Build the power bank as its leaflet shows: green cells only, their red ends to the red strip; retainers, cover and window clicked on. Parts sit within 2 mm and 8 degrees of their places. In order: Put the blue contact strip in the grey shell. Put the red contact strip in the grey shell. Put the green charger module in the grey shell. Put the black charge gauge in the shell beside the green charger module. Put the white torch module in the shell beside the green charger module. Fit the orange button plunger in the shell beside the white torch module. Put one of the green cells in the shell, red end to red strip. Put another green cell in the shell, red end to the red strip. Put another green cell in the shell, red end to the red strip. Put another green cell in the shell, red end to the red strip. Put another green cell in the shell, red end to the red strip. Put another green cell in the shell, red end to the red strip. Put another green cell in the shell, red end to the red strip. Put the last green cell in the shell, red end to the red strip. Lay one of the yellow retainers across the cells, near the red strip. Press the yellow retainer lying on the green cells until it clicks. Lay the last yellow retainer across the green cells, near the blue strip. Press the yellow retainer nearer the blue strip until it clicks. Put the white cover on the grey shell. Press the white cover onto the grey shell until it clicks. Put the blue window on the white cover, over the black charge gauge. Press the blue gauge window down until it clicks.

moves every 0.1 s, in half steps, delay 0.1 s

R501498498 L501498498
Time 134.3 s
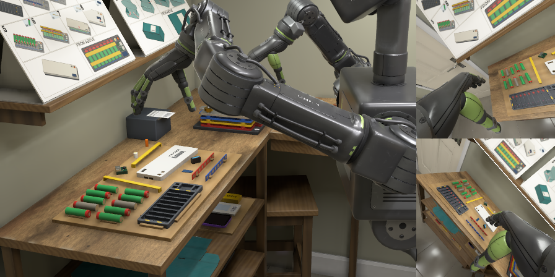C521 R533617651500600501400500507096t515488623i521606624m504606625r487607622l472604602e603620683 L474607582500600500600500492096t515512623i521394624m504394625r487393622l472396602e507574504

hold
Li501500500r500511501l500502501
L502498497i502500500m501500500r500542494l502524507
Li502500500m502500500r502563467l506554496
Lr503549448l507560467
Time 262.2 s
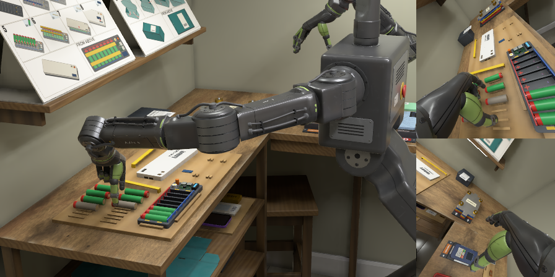C521 R585617754501600500410500544096t515488623i521606624m504606625r487607622l472604602e662619758 L438670609501600499503499400049t515497624i515410625m507456574r490460566l479461560e502612554

L460498520500416503500e506476489
Re504496498 L461498518500422503500e498470503
L464502518500426503500e492472514
L467506517499428502500e485476526
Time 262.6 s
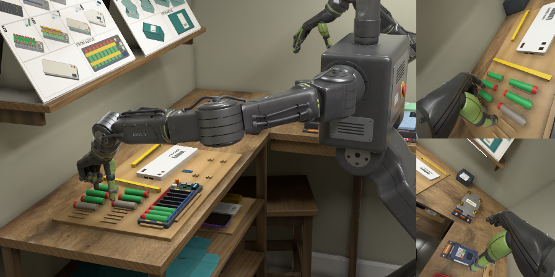C521 R585617754501600500410500544096t515488623i521606624m504606625r487607622l472604602e663619757 L428670613501600500563500423049t515497624i515410625m507456574r490460566l479461560e503607552

Re495504504 L471502515500438503500e483478530
L477502510500452503500e488482526
L485502506500470503500
hold
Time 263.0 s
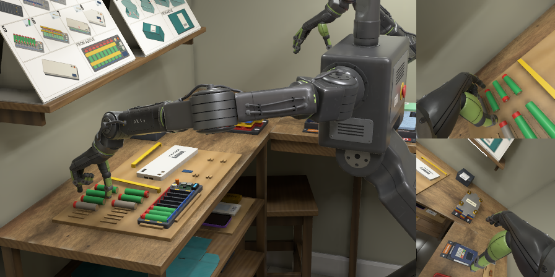C521 R586617754501600500410500544096t515488623i521606624m504606625r487607622l472604602e662620758 L422672616499600500591501458049t515497624i515410625m507456574r490460566l479461560e500602557

hold
hold
L501498498
L501502498
L501512498
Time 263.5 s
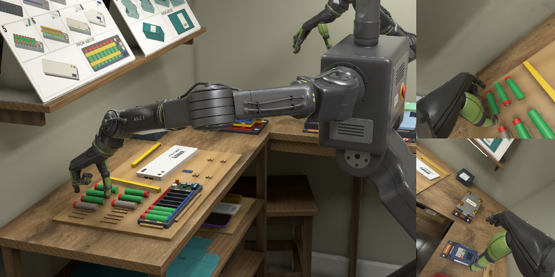C521 R586617754501600500410500544096t515488623i521606624m504606625r487607622l472604602e662620758 L421672616498600500593502463049t515497624i515410625m507456574r490460566l479461560e500602558

L501518498
L500520500
L501516498t500495500i500505500
hold
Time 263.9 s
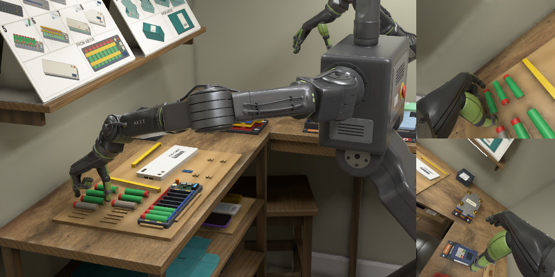C521 R586617754501600500410500544096t515488623i521606624m504606625r487607622l472604602e662620758 L421675616499600500593502463049t515497624i515410625m507456574r490460566l479461560e499604559

Lt500495500i500505500
Lt500496500i500505500
Lt500499500i500502500
Lt501494500i501507500m500500499r500500499l500499498
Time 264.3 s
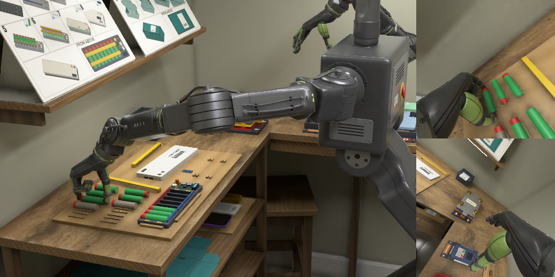C521 R586617754501600500410500544096t515488623i521606624m504606625r487607622l472604602e662620758 L421676616499600500593502463042t515492624i515415625m507456574r490460566l479461560e499604559

Lt501488500i501511500m500500497r500500497l501500497
Lt501486499i501513499l501500497
L503488500t501486499i501513499m500500497r500500497l501500497
L506472499500500497500t500486499i501514499m500500497r500500497
L522464494m500500497r500500497l500500498
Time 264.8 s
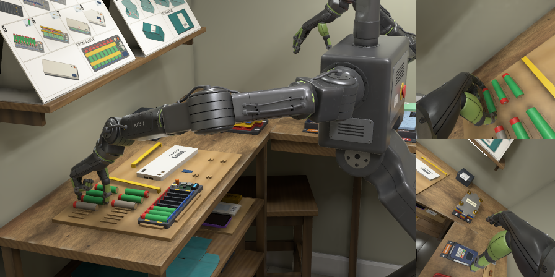C521 R585617754501600500410500544096t515488623i521606624m504606625r487607622l472604602e662620758 L421676616499600500593502463040t515491624i515416625m507456571r490460563l479461556e499604558

L551470486500500497500m500500497r500500497l500500498
L578480476498498496500e537486441
L599490469498498496500m500500497r500499498l500499498e548494431
L611496466499500494500e554506428
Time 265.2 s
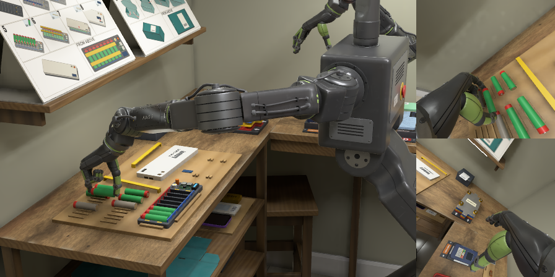C521 R585617754501600500410500544096t515488623i521606624m504606625r487607622l472604602e662620758 L431670613501600500593499463040t515491624i515416625m507456567r491460559l479461554e504601550

L615498467498500493500m500500497r499499498l500499498e562512429
L613498467498500493500e561520436
L609500469498500493500
L588498474498500493500t501487499m500499499r500498499l500499499
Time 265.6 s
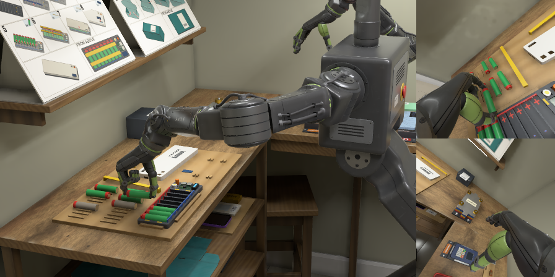C521 R586617754501600500410500544096t515488623i521606624m504606625r487607622l472604602e662620758 L455669606504600498593496464040t515491624i515416625m507456563r490459557l479459552e517604535

L560500483
L533500490
L514502495
hold
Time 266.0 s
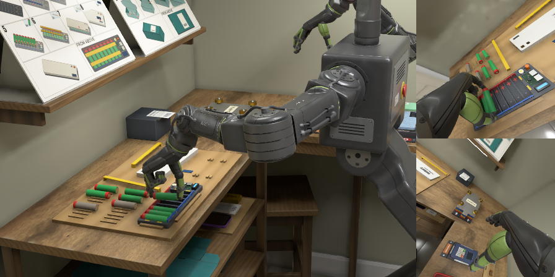C521 R586617754501600500410500544096t515488623i521606624m504606625r487607622l472604602e662620757 L469669602506600497593493464040t515491624i515416625m507455563r490458556l478459551e526607528

hold
hold
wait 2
L497498500
hold
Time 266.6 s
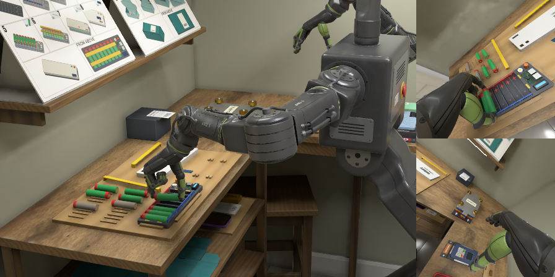C521 R586617754501600500410500544096t515488623i521606624m504606625r487607622l472604602e662620757 L470670602507600497593492464040t515491624i515416625m507455563r490457556l478459551e526607528

L499498502
hold
hold
L500504500
L501508498498500499500
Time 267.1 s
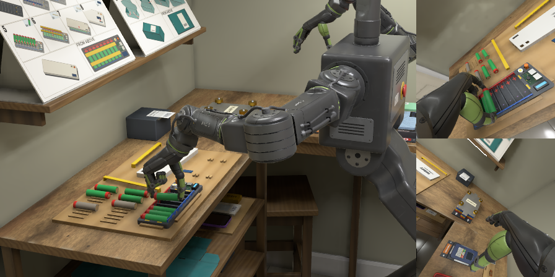C521 R586617754501600500410500544096t515488623i521606624m504606625r487607622l472604602e662620757 L469670602507600497593492464040t515491624i515416625m507455563r490457556l478459551e526607528

L501508498
L500508500
L497506500501498498500
L494504501500498500500
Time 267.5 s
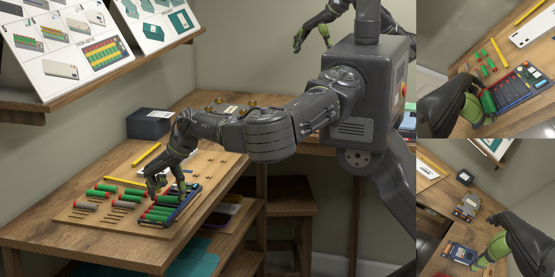C521 R586617754501600500410500544096t515488623i521606624m504606625r487607622l472604602e662620757 L469671602507600497593492464040t515491624i515416625m507455563r490457556l478459551e526607528

L497504500503500510500
L503506500506500515500
L507506498506500512500
L504504498
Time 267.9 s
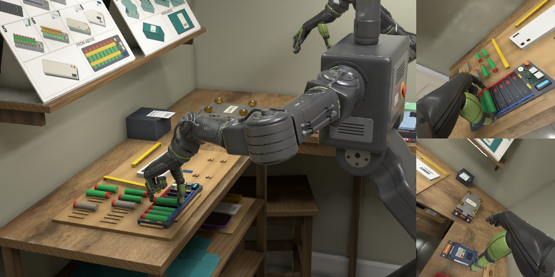C521 R586617754501600500410500544096t515488623i521606624m504606625r487607622l472604602e662620757 L469673602502600499593498464040t515491624i515416625m507455563r490457556l478459551e527608527

L500502500
hold
hold
hold
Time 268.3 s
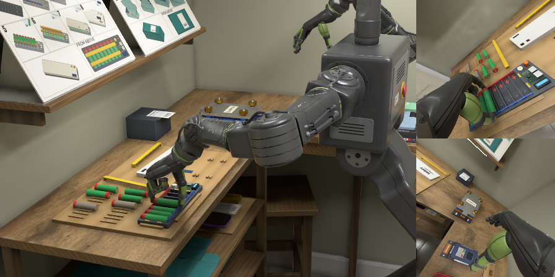C521 R586617754501600500410500544096t515488623i521606624m504606625r487607622l472604602e662620757 L469673602500600500593500464040t515491624i515416625m507455563r490457556l478459551e528608526

Lt502488499i501511499
Lt500495500i500505500
Lt500501500i500499500
Lt499503500i500497500
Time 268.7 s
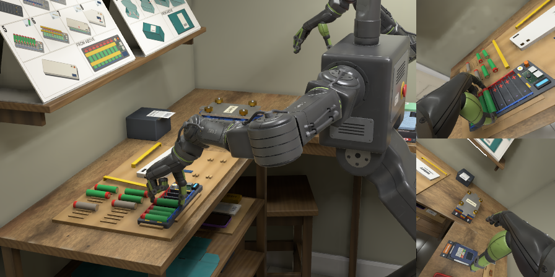C521 R586617754501600500410500544096t515488623i521606624m504606625r487607622l472604602e662620757 L469673602500600500593500464041t516491624i515416625m507455563r490457556l478459551e528608526

Lt499504500i500496500
Lt500503500
Lt500501500
Li500499500m500501503r500501502l500501501
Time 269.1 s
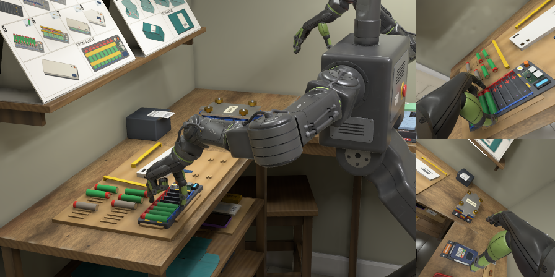C521 R586617754501600500410500544096t515488623i521606624m504606625r487607622l472604602e662620757 L469674602500600500593500464047t515495624i515412625m507455563r490457556l478459551e528608526

Lt500501500i500498500m500501507r500503503l501502505
L495490504m500502507r500502506l500501504
L487480508m500500506r500501504
L463482522m500500505l500501504
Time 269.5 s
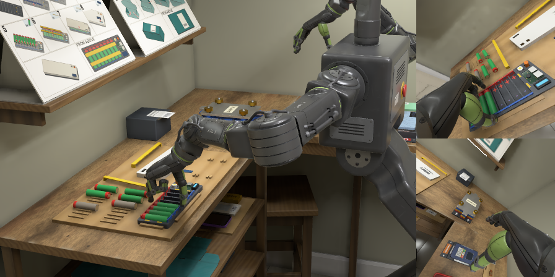C521 R586617754501600500410500544096t515488623i521606624m504606625r487607622l472604602e662620757 L469673602500600500593500464048t515496624i515410625m507457569r490460560l478460555e528608527

L434492541r500500502l501501504
L413498552500502500500r500500502l501501503e425468563
L408500556r500500502l501500502e426468572
L426502544r500500502l500500501e444480561
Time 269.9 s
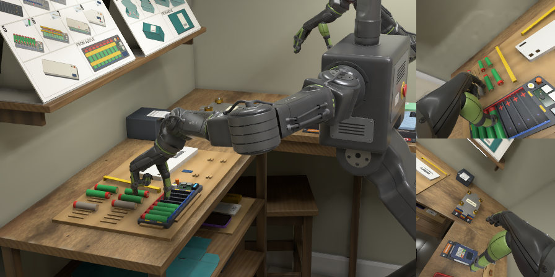C521 R586617754500600500410500544096t515488623i521606624m504606625r487607622l472604602e663620757 L457671609500600500593500464048t515496624i515410625m507457574r490460563l479461559e517604535

L454508528500500503500r500500502e466490542
L479504512e484494521
Le495500506
hold
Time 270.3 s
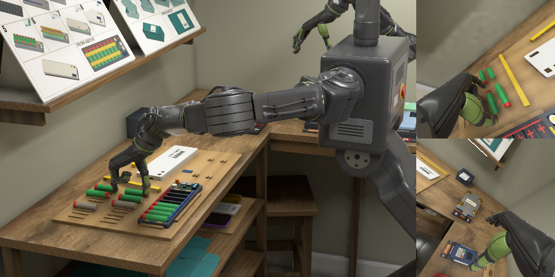C521 R585617754501600500410500544096t515488623i521606624m504606625r487607622l472604602e662620758 L445672616499600500593501463048t515496624i515410625m507457574r490460566l478461560e508601545

hold
L500508500
L500516500
L501520498
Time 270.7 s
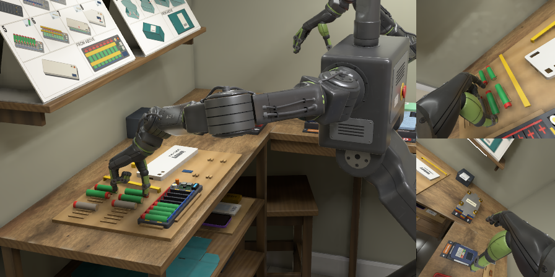C521 R586617754501600500410500544096t515488623i521606624m504606625r487607622l472604602e662620758 L445672616499600500593501463048t515496624i515410625m507457574r490460566l478461560e508601545

L501518498
L501510498
L500504500
L500500500
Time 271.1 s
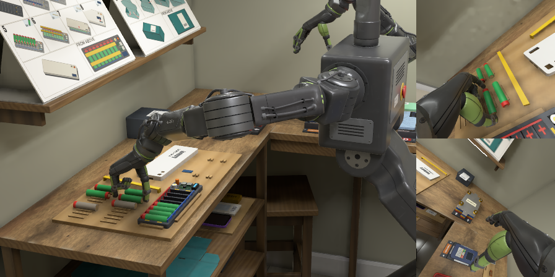C521 R586617754501600500410500544096t515488623i521606624m504606625r487607622l472604602e662620758 L445676616499600500593501463048t515496624i515410625m507457574r490460566l478461560e507602546

Lt500495500i500505500
hold
Lt500495500i500505500
Lt500496500i500505500
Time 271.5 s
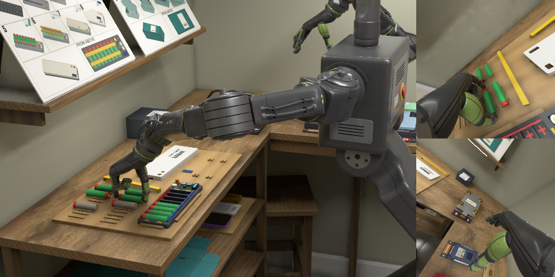C521 R586617754501600500410500544096t515488623i521606624m504606625r487607622l472604602e662620758 L445676616499600500593501463043t515493624i515414625m507457574r490460566l478461560e507602546

Lt500499500i500502500
Lt500494500i500507500m500500499r500500499l500500499
Lt500488500i501511500m500500497r500500497l501500497
Lt500486499i501513499
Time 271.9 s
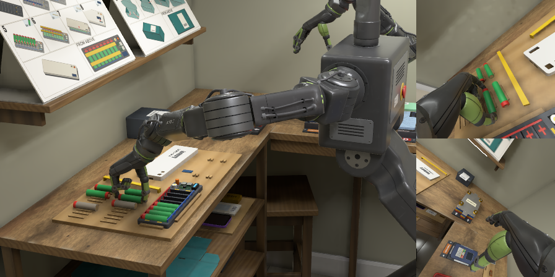C521 R586617754501600500410500544096t515488623i521606624m504606625r487607622l472604602e662620758 L445676616499600500593501463041t515492624i515415625m507457573r490460565l478461559e507602546

L503496500t500485499i501513499m500500497r500500497l501499497
L514484495498500499500t501486499m500500497r500500497l501499497
L528470489500500497500m500500497r500500497
L553466480499500494500m500500497r500500497l500500498
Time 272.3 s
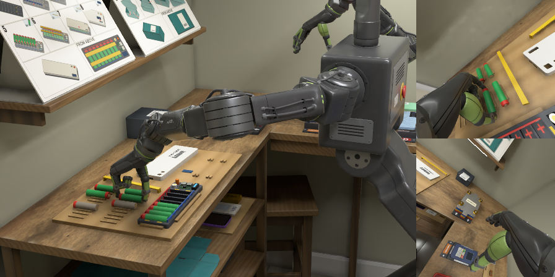C521 R586617754501600500410500544096t515488623i521606624m504606625r487607622l472604602e662620758 L446675616499600500593501463039t515491624i515416625m507457569r490460561l479460555e508602545

L576470472498500493500
L589482469496500492500m500500497r500499498l500500498
L586494470496500492500
L565498477498500493500
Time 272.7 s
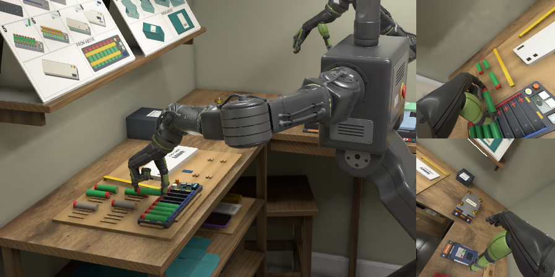C521 R586617754501600500410500544096t515488623i521606624m504606625r487607622l472604602e662620758 L461670611503600498593496464040t515491624i515416625m507457566r491460558l479460553e517604535

L541500486499500494500m500499498r499499499l500499499
L519500494498500496500
hold
Lt500487499m500499499r500499499l500499499
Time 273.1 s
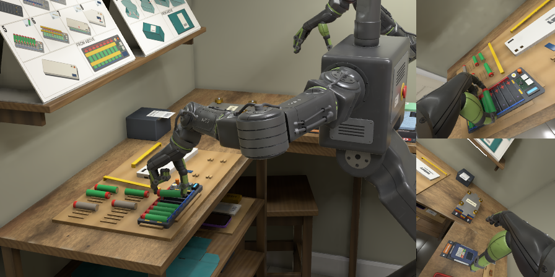C521 R586617754501600500410500544096t515488623i521606624m504606625r487607622l472604602e662620758 L471669607507600497593493464040t515491624i515416625m507456563r490459557l479459552e523606530

hold
hold
L500504500
L500508500
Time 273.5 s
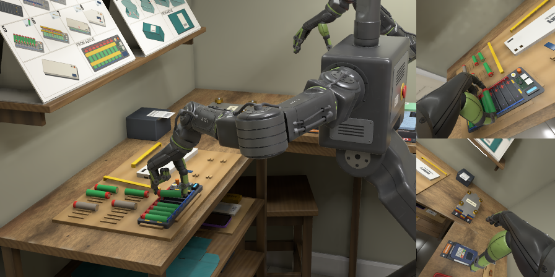C521 R586617754501600500410500544096t515488623i521606624m504606625r487607622l472604602e662620758 L471670607507600497593492464041t515491624i515416625m507455562r490458556l478458551e523606530

L500510500
L500508500
L497504500
L494502501
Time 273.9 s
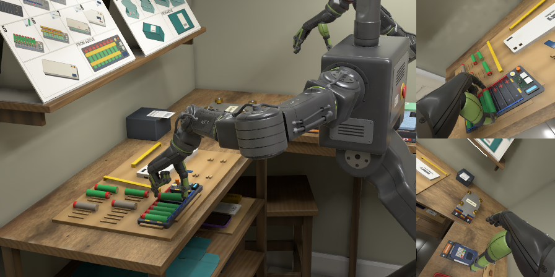C521 R586617754501600500410500544096t515488623i521606624m504606625r487607622l472604602e662620758 L471672607507600497593492464041t515491624i515416625m507455562r490458556l478458551e522606531

L500504500504500508500
L504508498506500515500
L504508498506500512500
L501504498
